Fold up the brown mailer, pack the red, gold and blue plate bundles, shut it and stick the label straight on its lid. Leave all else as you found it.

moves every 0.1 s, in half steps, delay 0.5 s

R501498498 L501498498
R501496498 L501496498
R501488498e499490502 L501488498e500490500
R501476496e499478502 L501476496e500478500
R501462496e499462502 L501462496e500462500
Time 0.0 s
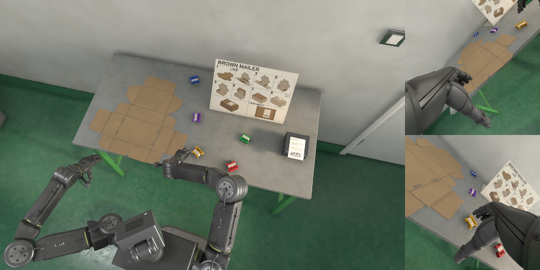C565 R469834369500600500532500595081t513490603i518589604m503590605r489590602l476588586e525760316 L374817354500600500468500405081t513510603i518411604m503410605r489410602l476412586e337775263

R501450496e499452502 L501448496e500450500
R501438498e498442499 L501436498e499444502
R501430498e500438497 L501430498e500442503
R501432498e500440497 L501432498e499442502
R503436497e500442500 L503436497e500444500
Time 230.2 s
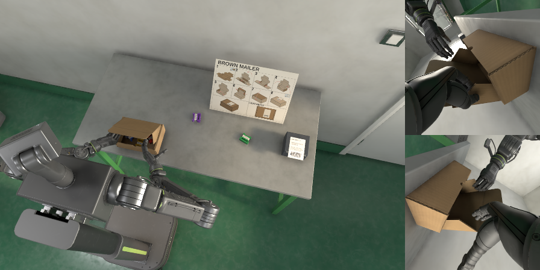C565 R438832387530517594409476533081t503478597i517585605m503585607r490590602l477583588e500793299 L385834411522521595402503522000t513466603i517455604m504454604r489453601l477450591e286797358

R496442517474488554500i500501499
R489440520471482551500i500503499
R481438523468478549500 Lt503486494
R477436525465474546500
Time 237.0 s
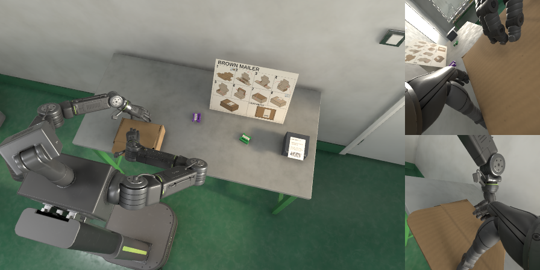C565 R406836396483598515484483597081t505477596i517589604m503589605r490590602l477583588e490794342 L412850433500600500401500517081t512511603i518411604m503411605r489410602l477412585e330781403

Rt504501502
Rt501501501
Rt501499499
R498504496500500500500t501498499 Li500501500
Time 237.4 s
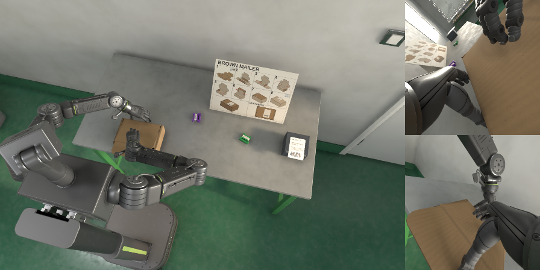C565 R406836396483598515484483597081t503474594i517589604m503589605r490590602l477583588e490794342 L412850433500600500401500517081t513510603i518411604m503411605r489410602l477412585e330781403

R498516490494500498500t499499499
R498530483490498497500t496499499
R498542480491498498500t499498499e497506495
R498546480500498500500t500498499e499512486
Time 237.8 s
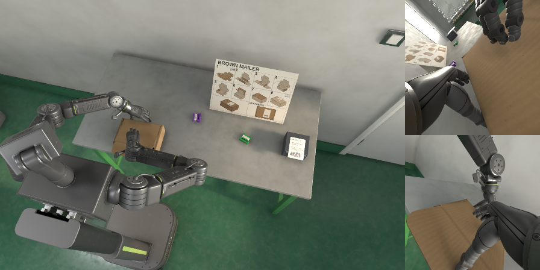C565 R406836396483598515484483597081t507477597i517589604m503589605r490590602l477583588e490794342 L412850433500600500401500517081t513510603i518410604m503411605r489410602l477412585e330781403

R500540484517500504500t503496498 Lt499500500
R502534488532500505500
R503528490543500507500t502496497
R505526491548500508500t502497498
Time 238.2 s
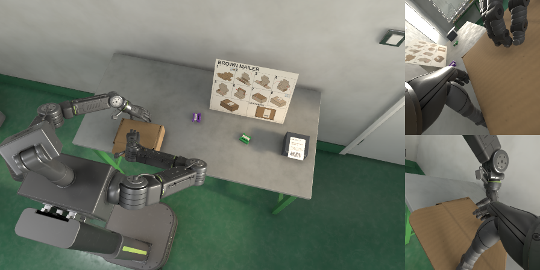C565 R406840394485598511483487598081t505477596i517589604m503589605r490590602l477583588e489795342 L412850433500600500401500517081t513510603i518411604m503411605r489410602l477412585e330781403

R504528493551500508500t501498499m499500501
R507528495552500509500t499501501m499499501e490530437
R507526495552500509500t500502501m498497502
R507524495552500509500t501502501m498495502
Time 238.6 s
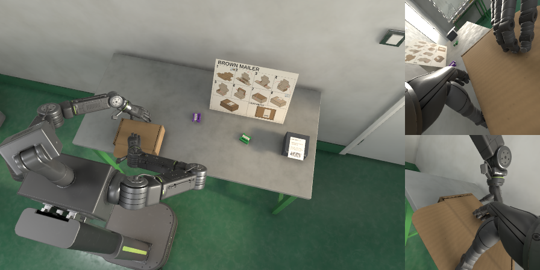C565 R406844393483596520483477596081t507475595i517589604m504590605r490590602l477583588e489797338 L412850433500600500401500517081t513511603i518411604m503411605r489410602l477412585e330781403

R504522493552498509500t500502501m499496501
R505518491548498508500t495503501m501499499
R501514493541498507500t495502501m502502498
R502506494532498505500t495501500m503503498 Lt501500500
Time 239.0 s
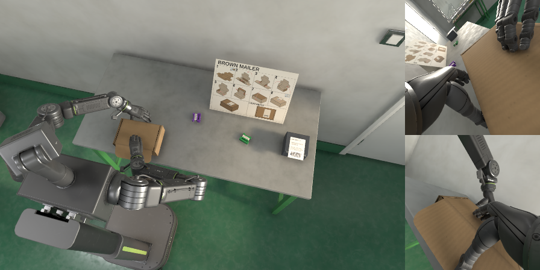C565 R407848393479587545485452586081t508473595i517589604m503591605r490590602l477583588e489802328 L412850433500600500401500517081t512510603i518411604m503411605r489410602l477412585e330781403

R504498495535500505500t496500500m503503498
R505494497536500506500t494501500m500501500
R503494497529500506500m499499501 Lt502500500i502499500
Rt491502499m498498501
